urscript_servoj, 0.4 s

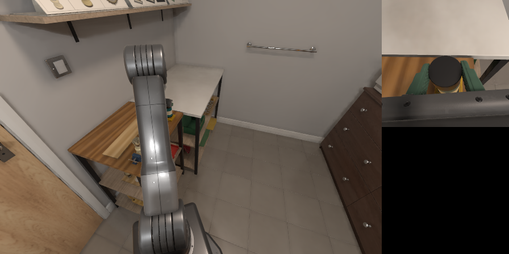R joints 9 47 71 123 -21 69, 763 -144 116, 68 -41 -60, -52 -85 0, 49. Torso joints 398. Base. Camera -87 -27 648, 72 -24 -66, -31 -95 0
servoj([0.1579, 0.8139, 1.2326, 2.1483, -0.3694, 1.2026])
rq_move(142)
set_torso([0.398])
set_base([0.000, 0.000, 0.0000])

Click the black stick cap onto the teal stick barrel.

servoj([0.1549, 0.8354, 1.2308, 2.1194, -0.3652, 1.2336])
rq_move(167)
set_base([0.000, 0.000, 0.0001])
